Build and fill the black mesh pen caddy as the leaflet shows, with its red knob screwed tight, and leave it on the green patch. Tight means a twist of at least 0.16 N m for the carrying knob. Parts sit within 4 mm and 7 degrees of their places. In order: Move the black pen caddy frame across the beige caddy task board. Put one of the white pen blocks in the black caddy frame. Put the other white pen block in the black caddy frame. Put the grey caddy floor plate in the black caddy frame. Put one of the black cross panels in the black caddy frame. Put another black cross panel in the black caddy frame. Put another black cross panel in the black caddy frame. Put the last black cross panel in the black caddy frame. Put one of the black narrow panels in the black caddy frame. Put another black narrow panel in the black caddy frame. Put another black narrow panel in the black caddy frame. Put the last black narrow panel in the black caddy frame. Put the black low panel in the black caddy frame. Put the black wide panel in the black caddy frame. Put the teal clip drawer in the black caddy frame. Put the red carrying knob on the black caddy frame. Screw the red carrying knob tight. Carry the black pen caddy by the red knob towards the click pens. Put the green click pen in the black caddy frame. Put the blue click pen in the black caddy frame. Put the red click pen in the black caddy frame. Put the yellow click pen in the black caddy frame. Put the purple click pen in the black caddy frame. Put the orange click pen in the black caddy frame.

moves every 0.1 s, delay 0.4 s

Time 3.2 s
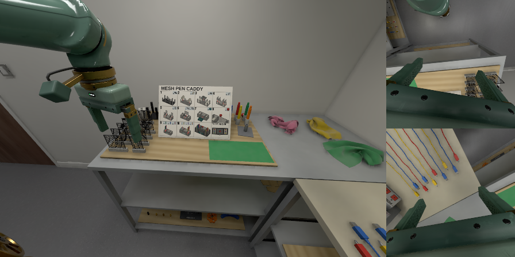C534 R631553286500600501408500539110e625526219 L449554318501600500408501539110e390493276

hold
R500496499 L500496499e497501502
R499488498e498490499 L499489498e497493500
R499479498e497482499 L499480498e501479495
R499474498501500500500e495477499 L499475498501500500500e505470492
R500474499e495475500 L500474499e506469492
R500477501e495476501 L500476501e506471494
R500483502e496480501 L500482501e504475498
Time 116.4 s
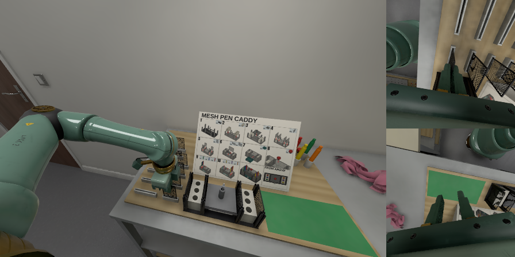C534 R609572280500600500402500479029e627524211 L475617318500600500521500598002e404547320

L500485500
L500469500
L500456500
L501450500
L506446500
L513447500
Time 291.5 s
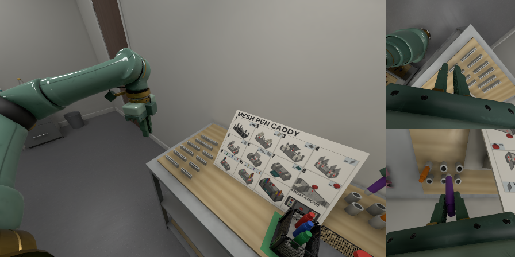C534 R639583304511597521412500548016e628531219 L457572344501600499522500598013e394536312

R472496454
R472497454
R472497453498500501500
R472496453
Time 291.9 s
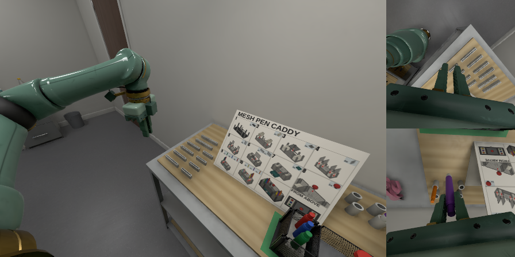C534 R627581285511597520412500548016e629533200 L457572344500600499522500598013e394536312

R473498456
R479505467
R487511479
R494509490
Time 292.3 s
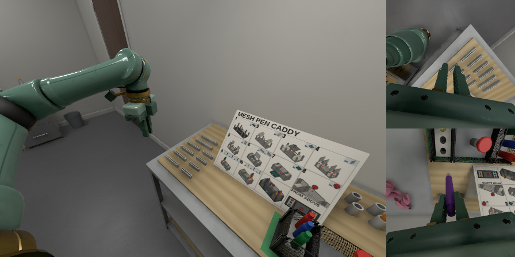C534 R617580268511597520412500548016e629538188 L457572344500600499522500598013e394536312

hold
hold
hold
R499507499501500500500
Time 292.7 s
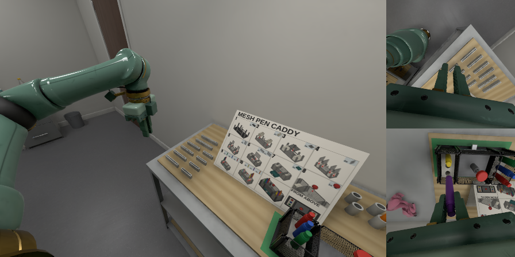C534 R608582255510598519412500548016e627545178 L457572344501600499522500598013e394536312

R499516498
R499525498501500500500
R500529499
R500526499
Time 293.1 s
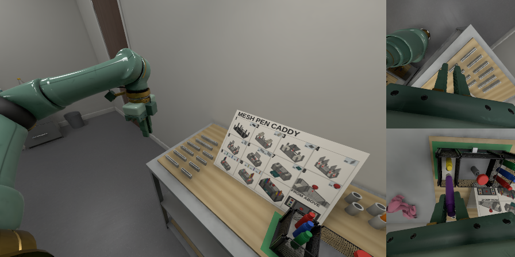C534 R608583254510598519412500548016e626546178 L457572344500600500522500598013e394536312

R500521499
R499519499
R500519500
R500524500
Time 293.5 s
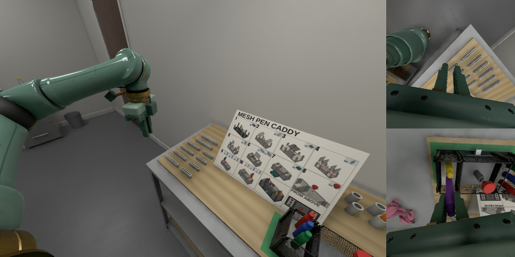C534 R608595253510598520412500548016e625549175 L457572344500600500522500598013e394536312

R500527500
R499522499
R499514499
R500506499
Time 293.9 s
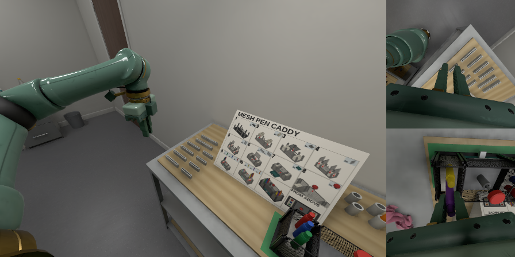C534 R608604253510598520412500548016e625550174 L457572344500600500522500598013e394536312

R500502499
hold
hold
R500502500500500500511
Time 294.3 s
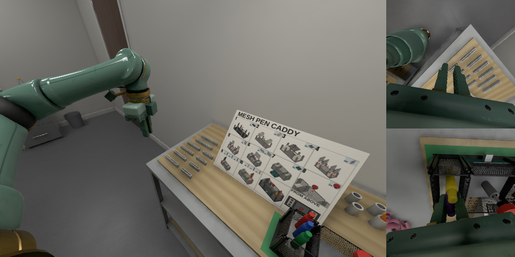C534 R608610253511597520412500548016e625550174 L457572344501600500522500598013e394536312

hold
hold
hold
hold
hold
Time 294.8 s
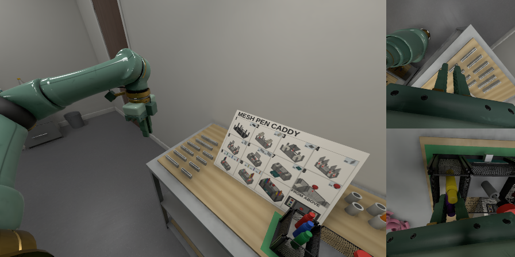C534 R608611253511597520412500548027e625550174 L457572344500600500522500598013e394536312

hold
hold
R500483499
R501466500
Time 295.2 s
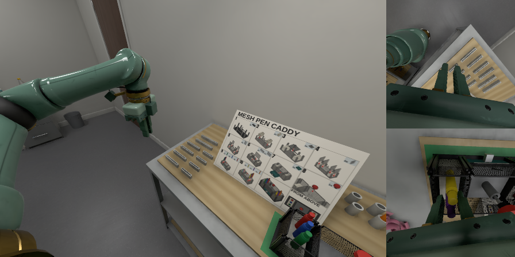C534 R608611253511597520412500548027e625550174 L457572344500600500522500598013e394536312

R503455503500501500500
R508456508499502501500
R522472520497503502500
R534492531495505503506
R541502537495506503500
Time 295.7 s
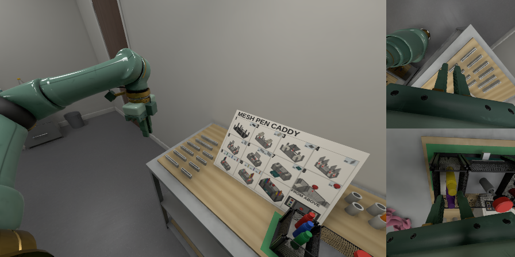C534 R608604253511597520412500548027e625550174 L457572344500600500522500598013e394536312

R542504537496506502500e507482539
R542503537496506502500e504483541
R541503537496506502500e503484544
R541504537496507502500e500487546
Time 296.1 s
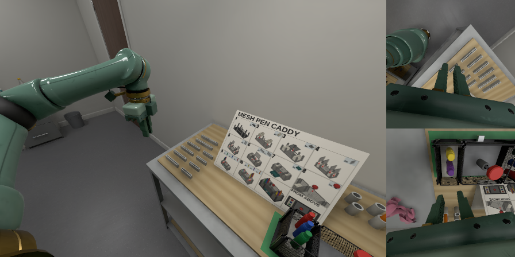C534 R616592261509598516414499552029e628545182 L457572344500600500522500598013e394536312

R542503537497507502500
R542503537497506502500
R540504536496506502500
R531509529497505501500
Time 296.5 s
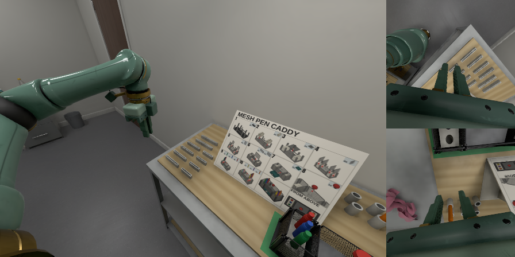C534 R634594276505600509419499559033e630538200 L457573344500600500522500598013e394536312

R521512520499503500500
R512508510500501500500
hold
hold
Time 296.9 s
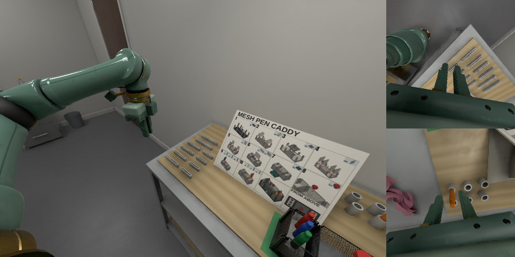C534 R651596292501600502425499567033e627535222 L457572344500600500522500598013e394536312

hold
R500510499501501499500
R500521499501501498500
R500526499
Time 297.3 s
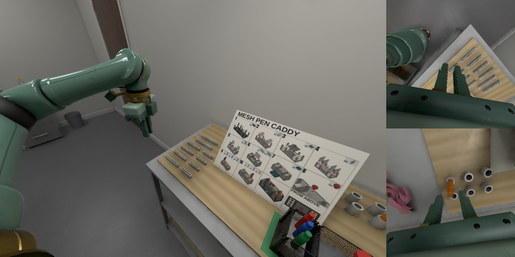C534 R657599297500600500427499568033e624538232 L457572344500600500522500598013e394536312

R500525500
R500520500
R500514500
R500506500
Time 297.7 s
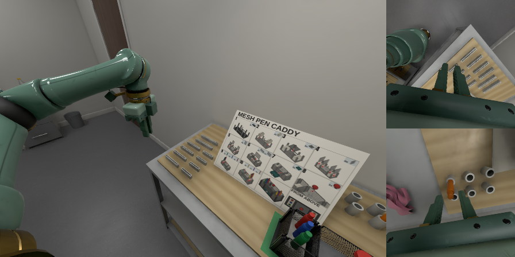C534 R657605297501600501428500569033e625541232 L457572344500600500522500598013e394536312

hold
hold
R499500499500500500467
hold
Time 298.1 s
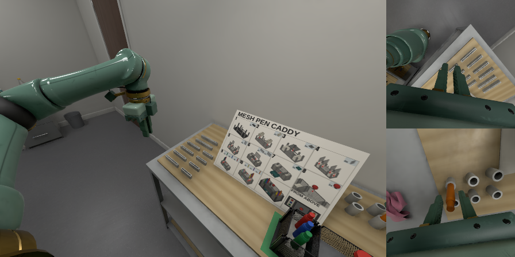C534 R657612297502600501428500569033e625544232 L457572344500600499522500598013e394536312

hold
hold
hold
hold
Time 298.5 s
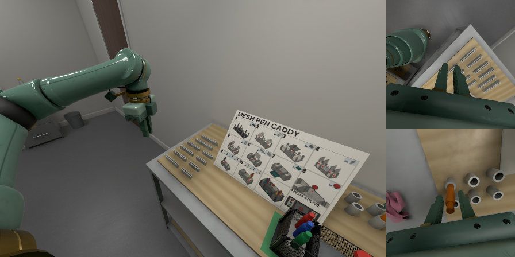C534 R657613297502600501428500569016e625544232 L457572344500600500522500598013e394536312

R500487500
R500474500
R500465500e499482498
R498463498
R492462493
R485463486
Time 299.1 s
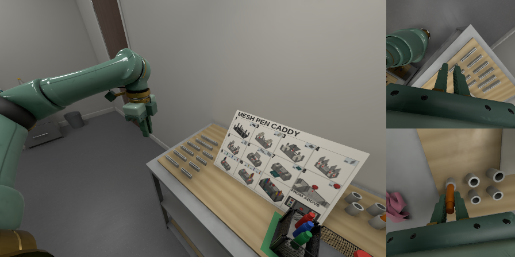C534 R657611297502600501428500569016e625543232 L457572344500600499522500598013e394536312

R475470477
R467478470
R463483466499500501500
R462484466
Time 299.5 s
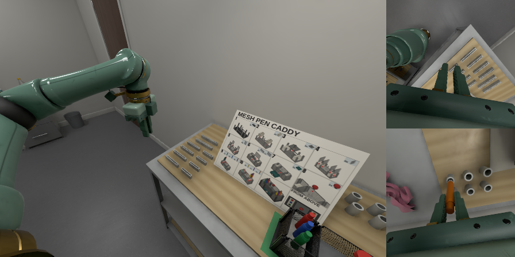C534 R655594295502600502428500569016e626534226 L457572344500600499522500598013e394536312

R462484467
R462484467
R462483466
R462485466
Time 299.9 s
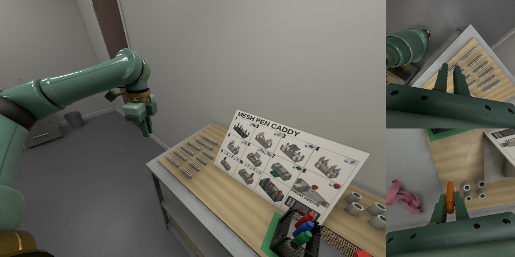C534 R643586285502600502428500569016e629531213 L457572344500600499522500598013e394536312

R462493467498500501500
R465503469
R474513477
R485519487
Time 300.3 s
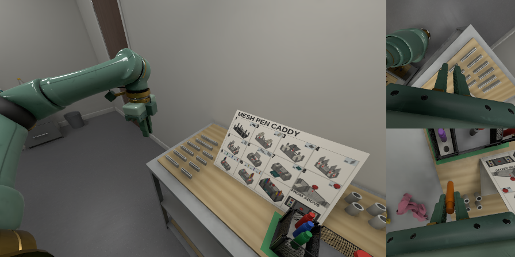C534 R627579271502600502428500569016e629532199 L457572344500600499522500598013e394536312

R493514494
R498505498500500501500
hold
hold
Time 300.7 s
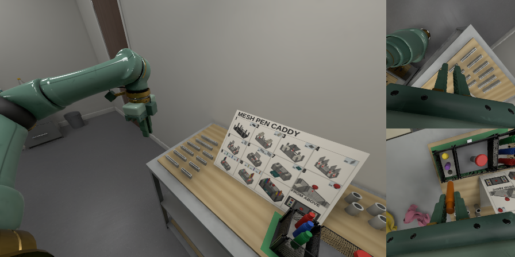C534 R614579260502600501428501569016e629536190 L457572344500600499522500598013e394536312

R501510500
R501522500501500500500
R501530499
R500532499
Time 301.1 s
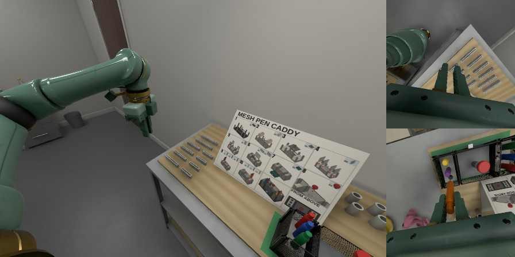C534 R612583258501600500428500569016e629538189 L457572344500600500522500598013e394536312

R500527500501500500500
R500521500
R499525500
R499531499
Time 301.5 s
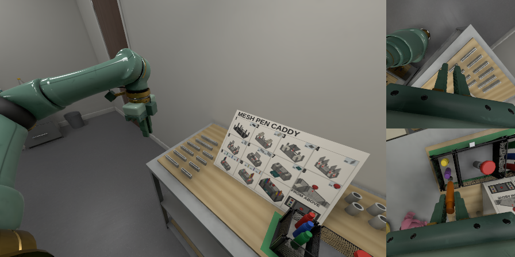C534 R612593258501600501428500569016e629541188 L457572344500600500522500598013e394536312

R500527499
R500518500
R500509500
hold
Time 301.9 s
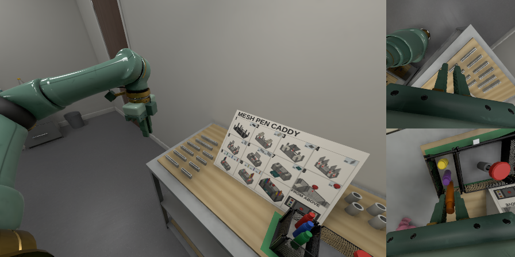C534 R612604258501600501428500569016e629543188 L457572344500600500522500598013e394536312

hold
hold
R500502500500500500511
hold
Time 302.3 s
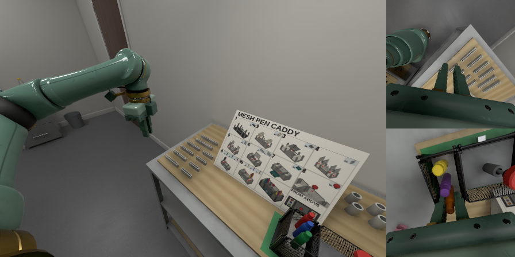C534 R613611258501600501428500569016e629544189 L457572344500600500522500598013e394536312

hold
hold
hold
hold
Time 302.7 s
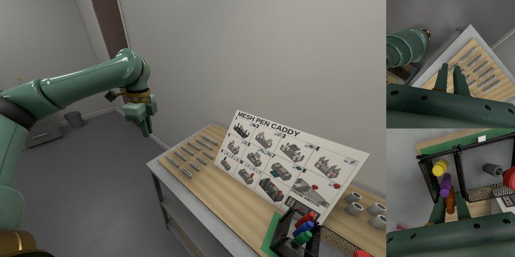C534 R613611258501600501428500569027e629544189 L457572344500600500522500598013e394536312

hold
hold
R500484499 L500500500500500500540
R500468499 L500500500500500500540
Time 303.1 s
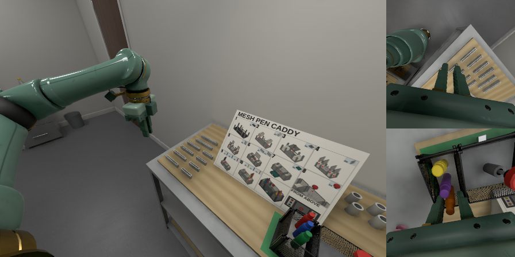C534 R613611258501600501428500569027e629544189 L457572344500600500522500598013e394536312

R500455500 L500499499500500500533
R500450501
R500447500
R500447500499501500533
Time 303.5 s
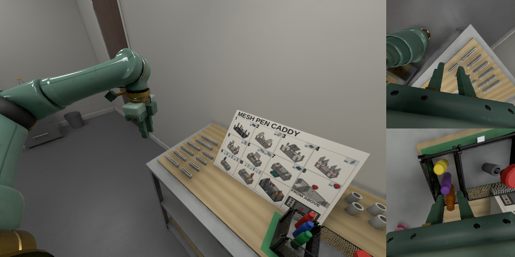C534 R612607258501600502428500569027e629544188 L457572344500600499522500598043e394536312

R500448500e499481506
R500452500e499480506
R500464500e499485505 L499500500
R500477500e499489504
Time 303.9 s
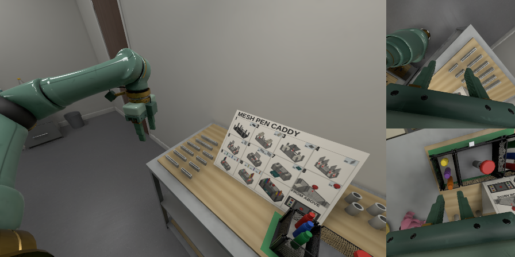C534 R612586258501600502428499569027e629541187 L457572344500600499522500598060e394536312

R500489500
hold
hold
hold
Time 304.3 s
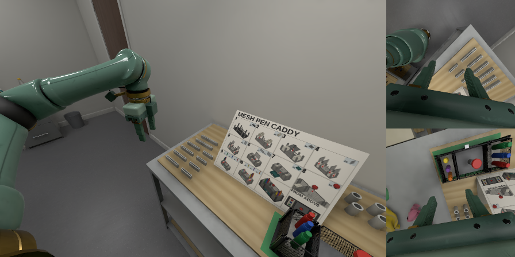C534 R612569258501600502428499570060e628534190 L457572344500600499522500598060e394536312

hold
hold
hold
hold
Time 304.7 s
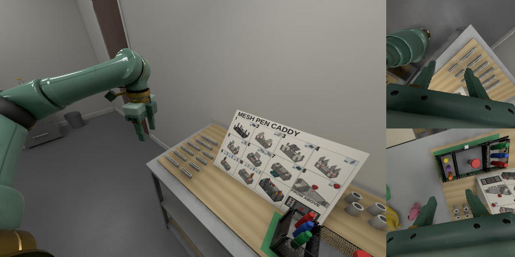C534 R612567258501600501428500570060e628532190 L457572344500600499522500598060e394536312

hold
hold
hold
hold
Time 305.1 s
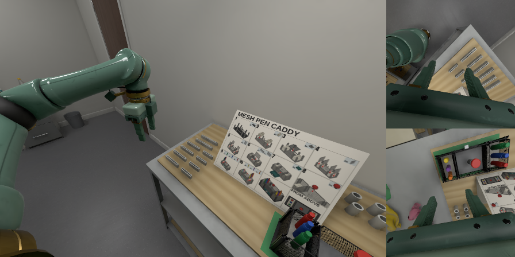C534 R612567258501600501428500570060e628532190 L457572344500600499522500598060e394536312

done
